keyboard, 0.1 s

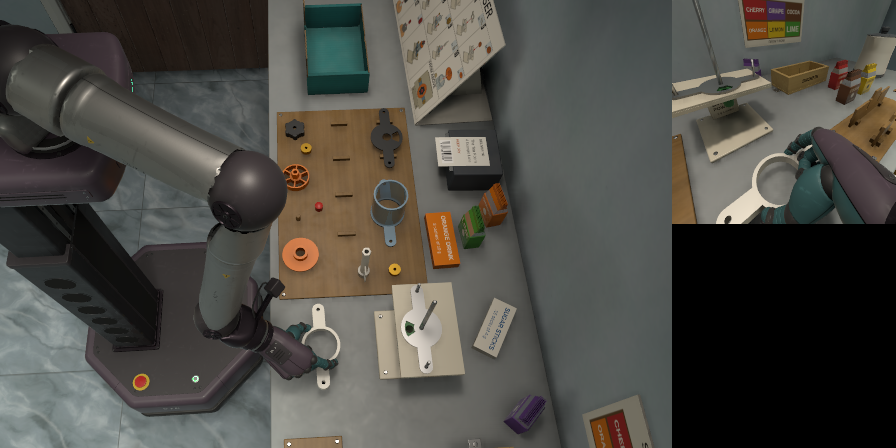R -16 1125 282, 46 82 34, 61 -1 -79, 47, tips 15 5 125, 15 90 126, 6 44 67, -10 40 60, -21 40 54. Base. Camera 1163, 1 90 44, 100 -1 0

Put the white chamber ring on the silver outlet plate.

> s1 x15
